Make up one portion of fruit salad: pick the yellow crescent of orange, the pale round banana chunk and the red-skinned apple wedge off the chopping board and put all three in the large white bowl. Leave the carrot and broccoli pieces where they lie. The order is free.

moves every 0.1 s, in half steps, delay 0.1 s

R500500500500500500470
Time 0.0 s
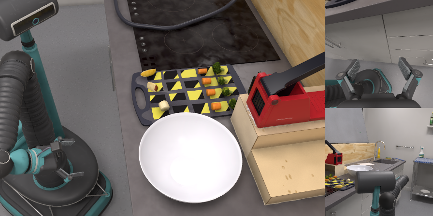C550 R450715378570558542536523410096e394691448

R510490510499496499500
R526472528496490498500
R543454545493484498500
R554442557493478498500
R561434564492476497500
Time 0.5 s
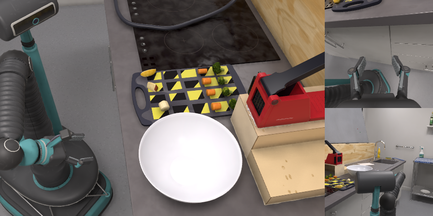C550 R458707387565559547546519413066e391691449

R563432567492476497500
R562432568492476497500
R562432565490474495500
R565436565492474494500
R569444570493474496500
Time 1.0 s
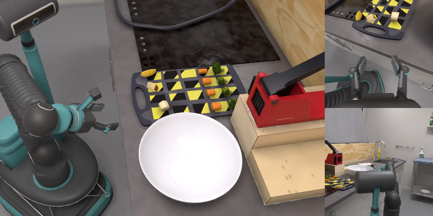C550 R473691403555563555563511423066e388690444

R570454574493474496500
R573464577493474496500
R577476578492476494500
R578488580492476497500
R567496568493478496500
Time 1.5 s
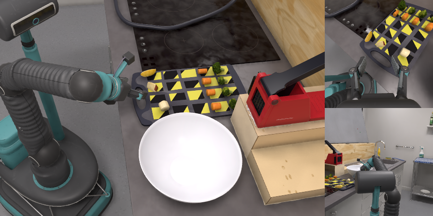C550 R494681425542567561581503441066e397689430

R550500549497484497500
R530500529497492497500
R518500516499496499500
R508500506
R503500503501498499500
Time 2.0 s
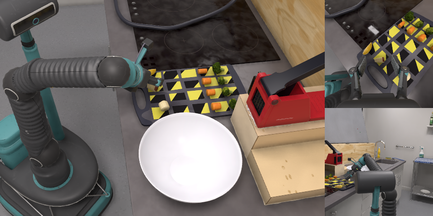C550 R502681433537569562586500448066e403689428

hold
hold
R500502500
R504516504
R505534509
R507544513
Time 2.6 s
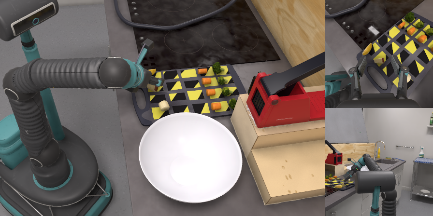C550 R503683434538568563586500449066e402689428

R507546513500500500466
R505538511
R504528507
R503516503
hold
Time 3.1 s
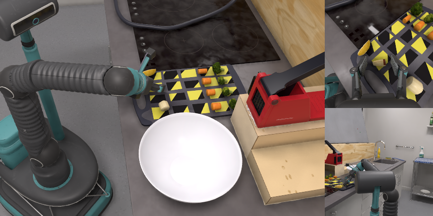C550 R505693436537568563586500449048e398689430

hold
hold
R502478496500502500500
R505456487500506500500
R511446473500518500500
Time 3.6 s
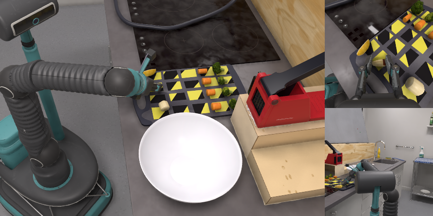C550 R505690436538568562585500448035e400689429

R517448459500530500500
R520452451500536500500
R521454447500536500500
R521456447500536500500
R520456445499536499500
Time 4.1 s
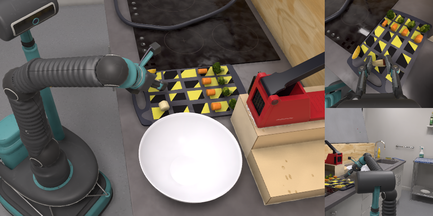C550 R509677424553569550568501427035e404689427

R521460444499536499500
R521464444500536500500
R523470443500536500500
R523476440500536500500
R523482440499536499500
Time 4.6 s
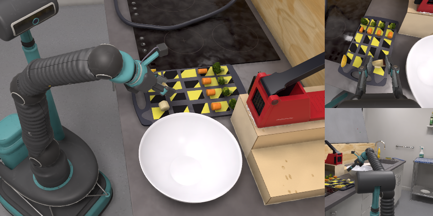C550 R515667409566569530541501409035e411690423

R523488437499536499500
R523494434499536499500
R524498433500538500500
R524502433500538500500
R524506433499536499500
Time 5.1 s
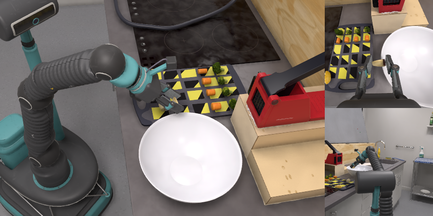C550 R521665392572569506508501400035e417692420

R521506441499530499500
R517504454500524500500
R512504472499516501500
hold
hold
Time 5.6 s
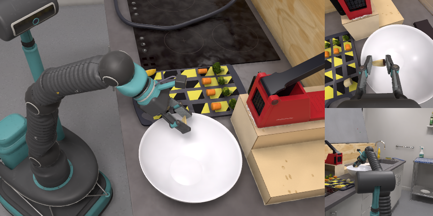C550 R526667380572569490487500401035e422693418

hold
R505516485501502501500
R511534465501504504500
R520552445501508504500
R523560434501510507500
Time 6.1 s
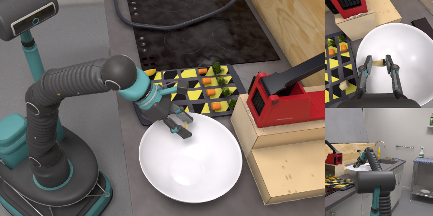C550 R527671375570570489484500401035e422693416

R523566431501510507500
R522566436501510507500
R515556455500508506500
R509548472
R502538487499502501500
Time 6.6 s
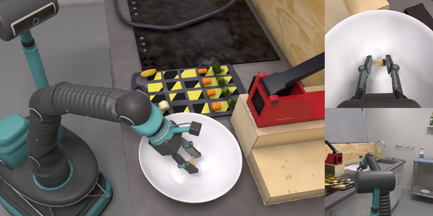C550 R533688360565574485477500403035e425694413

R500534494500502500513
R500518500
R500508500
hold
hold
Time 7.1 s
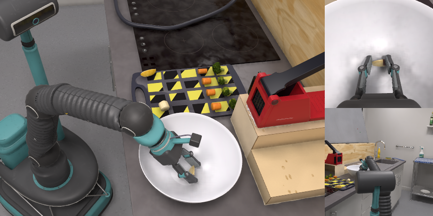C550 R533693358565574484476500403047e422693414

hold
hold
hold
R500474503
R497446508500498500500
R489428529499492499500
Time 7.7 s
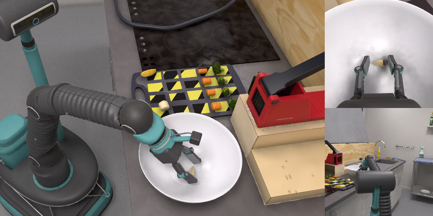C550 R533688359565574484476500403048e425694413

R480424552500486497500
R473426570500482494500
R471434577500480494500
R468442585500478494500
R468452588502478496500
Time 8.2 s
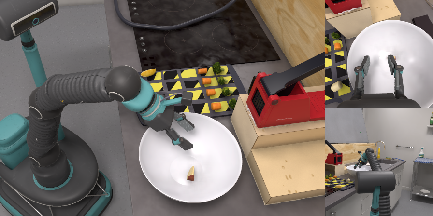C550 R526670377570571494492500400048e423694415

R465466594501478499500
R463480598501476501500
R460496601501476501500
R462510599501476501500
R461518598501476499500
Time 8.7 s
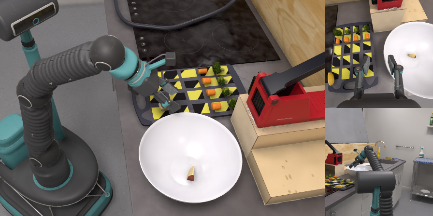C550 R516666403570571509513501401048e410690425

R462526597501478499500
R462530597501480499500
R463534595501480499500
R462536594500480497500
R462536594500478497500
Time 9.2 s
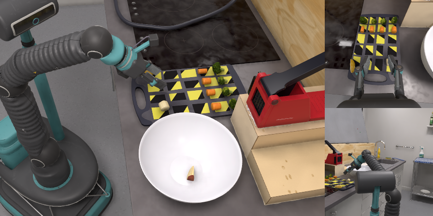C550 R506674429568570522531500405048e390689432

R462536594501478499500
R465534591501480499500
R473526570501484499500
R482518548501488499500
R491510525
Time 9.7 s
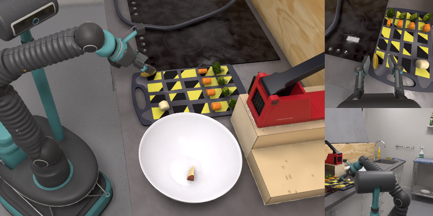C550 R499682449565568533545500411048e377691430

R494506514501496501500
hold
hold
hold
R504514502
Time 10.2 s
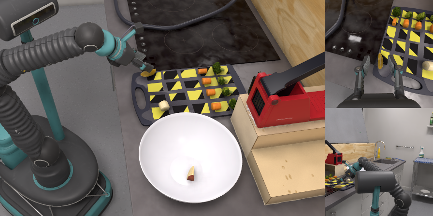C550 R498683451564568534547500412048e377691430

R508530506
R510540507
R511538506499500499466
R510532505
R507524504
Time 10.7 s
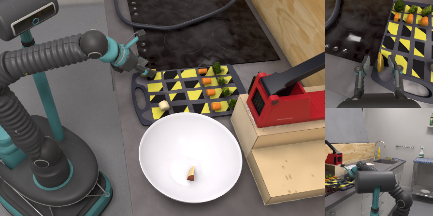C550 R500692453565568534547500412048e375691429

R503514503
hold
hold
hold
hold
hold
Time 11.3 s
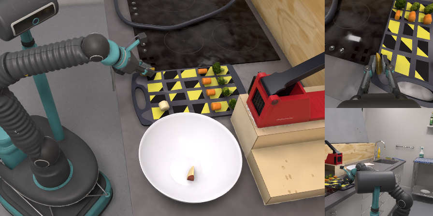C550 R501693453565568534547500412016e374692429

R505474487
R514450471501502499500
R528444443503506497500
R542452419502508496500
R548456405502508493500
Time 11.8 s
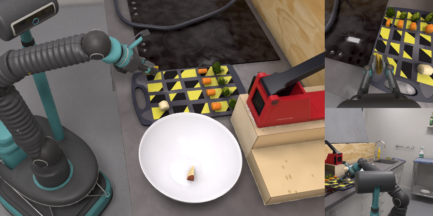C550 R506683442567567533544500410016e383690432

R548456405502510493500
R546456404503510494500
R548458402503510494500
R549458401502510493500
R549460404502510493500
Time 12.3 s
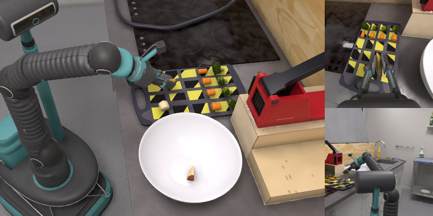C550 R518671416573562529537500407016e402689428

R551466402502510493500
R552474398502510493500
R552486395502510493500
R551496400502510493500
R542502416502508493500
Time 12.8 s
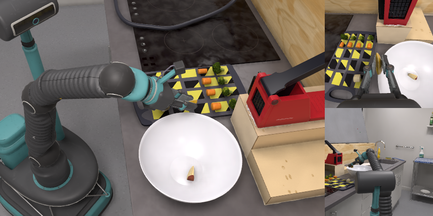C550 R531666389578558523529500404016e423693415

R533506439503506494500
R518504467
hold
hold
hold
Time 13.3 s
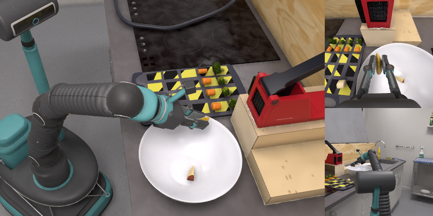C550 R536666381580556522526500403016e428696410

hold
R506522486499500501500
R515546469498500504500
R522568454498500507500
R524576450497500508500
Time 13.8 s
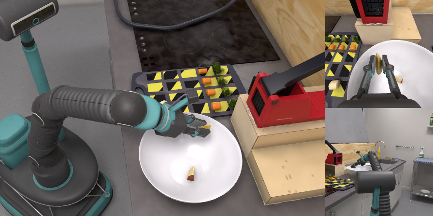C550 R538675375578558521526500404016e428696408

R518572458498500507500
R511558473498502504500
R505546487
R502536496499500501514
R501522499
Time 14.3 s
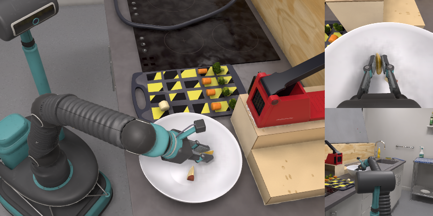C550 R541690369576561520526500403016e427696408

hold
hold
hold
hold
hold
